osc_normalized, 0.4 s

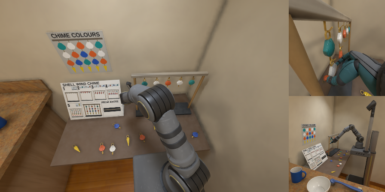R 565 83 238, 75 -5 -66, -7 -100 0, 26, tips 13 12 104, 13 66 105, 5 36 58. Base. Head -7 49. Camera 17 150 819, 66 -8 -75, -12 -99 0

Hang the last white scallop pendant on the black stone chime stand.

[0.000, 0.000, 0.000, 0.000, 0.000, 0.000, 0.18, 0.000, -0.017, 0.000, 0.000, 0.020, 0.000, 0.000, 0.000, 0.028, 0.000, 0.000, 0.000, 0.000, 0.000]
